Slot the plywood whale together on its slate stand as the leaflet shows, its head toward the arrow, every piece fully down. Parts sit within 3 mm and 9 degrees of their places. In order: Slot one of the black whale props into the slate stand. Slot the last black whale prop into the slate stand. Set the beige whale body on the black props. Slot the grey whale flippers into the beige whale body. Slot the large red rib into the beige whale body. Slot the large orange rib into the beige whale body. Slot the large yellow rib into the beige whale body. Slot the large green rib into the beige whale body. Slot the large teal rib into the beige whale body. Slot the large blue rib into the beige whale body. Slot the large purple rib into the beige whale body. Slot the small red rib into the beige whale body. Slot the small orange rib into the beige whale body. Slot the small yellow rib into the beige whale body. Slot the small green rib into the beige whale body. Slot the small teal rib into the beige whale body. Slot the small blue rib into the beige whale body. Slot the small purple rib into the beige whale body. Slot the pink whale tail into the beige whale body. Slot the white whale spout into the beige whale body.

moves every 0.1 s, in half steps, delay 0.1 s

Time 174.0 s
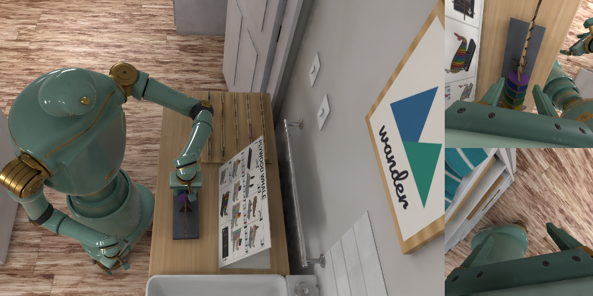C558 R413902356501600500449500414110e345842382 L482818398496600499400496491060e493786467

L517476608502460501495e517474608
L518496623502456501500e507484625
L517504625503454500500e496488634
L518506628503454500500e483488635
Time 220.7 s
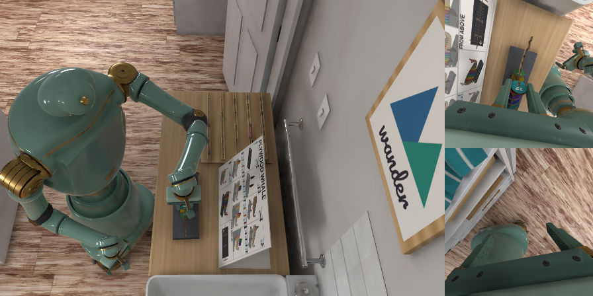C558 R413902355501600500449500414110e345842382 L483811378501600501401501490031e488777448

L503524490
hold
L500506503
hold
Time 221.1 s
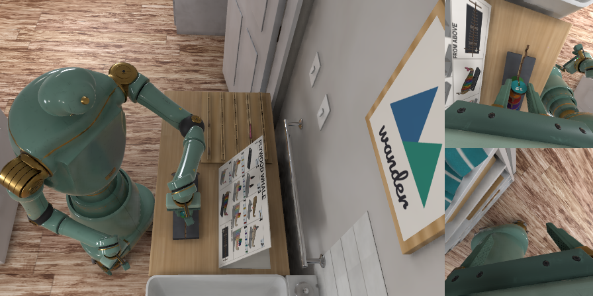C558 R413902356501600500449500414110e345842382 L483815375501600500400501492031e485781445

hold
hold
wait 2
L500512500498502499500
L500524500497502498500
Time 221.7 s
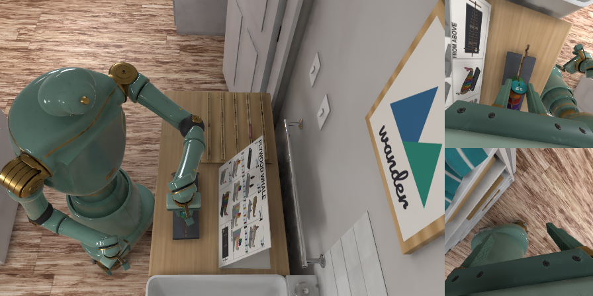C558 R413902356501600500449500414110e345842382 L483815375501600500400501492031e485781445

L500534500
L500538500
L500544500e487540501
L497546500e486544502
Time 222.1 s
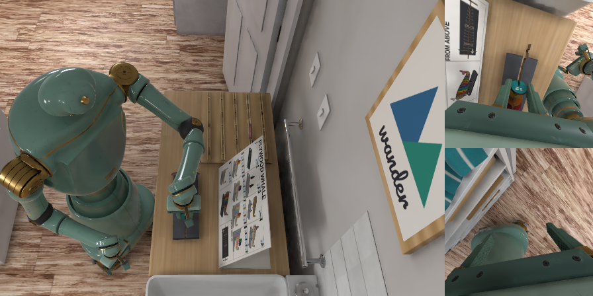C558 R413902356501600500449500414110e345842382 L483822375502600499400501493031e484787446

L497538500
L499524502
L500510500
hold
